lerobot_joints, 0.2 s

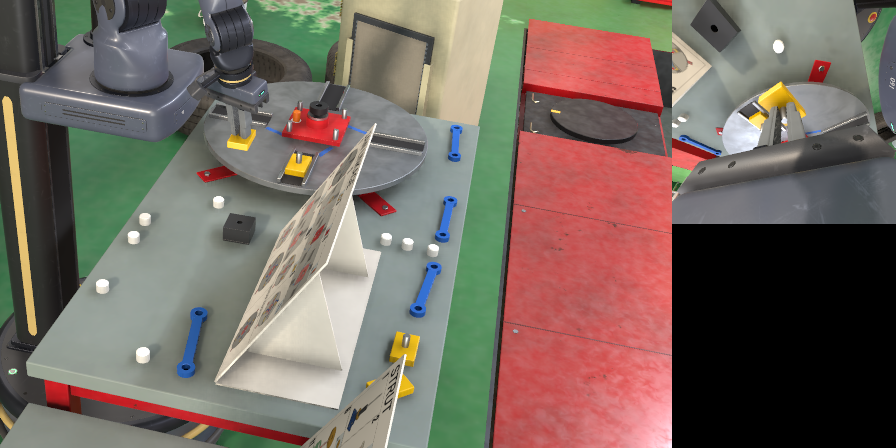R joints 32 27 123 23 35 58, 314 -98 153, 7 22 -97, -95 32 0, 11. Torso joints 584. Base. Camera 710 -1619 1011, -11 82 -56, 98 19 9
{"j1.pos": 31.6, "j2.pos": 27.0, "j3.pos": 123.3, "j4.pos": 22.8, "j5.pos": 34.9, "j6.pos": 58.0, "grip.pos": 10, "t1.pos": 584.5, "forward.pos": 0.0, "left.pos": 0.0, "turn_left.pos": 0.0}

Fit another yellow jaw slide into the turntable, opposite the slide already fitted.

{"j1.pos": 19.6, "j2.pos": 25.9, "j3.pos": 120.2, "j4.pos": 23.5, "j5.pos": 36.4, "j6.pos": 70.4, "grip.pos": 0, "t1.pos": 584.6, "forward.pos": 0.0, "left.pos": 0.0, "turn_left.pos": 0.0}
